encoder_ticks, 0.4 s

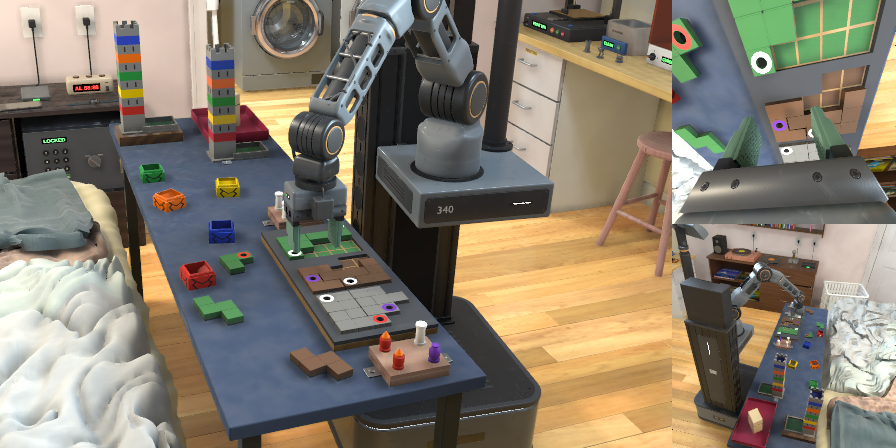R joints 50 35 97 0 48 -55, 367 -372 78, 0 0 -100, -9 100 0, 62. Torso joints 358. Base. Camera 1618 -697 707, -87 25 -42, 26 96 3
2622,2448,3153,2048,2592,1417,62,358,0,0,2048

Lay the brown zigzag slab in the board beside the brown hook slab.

2621,2449,3152,2048,2592,1419,62,358,57,0,2048
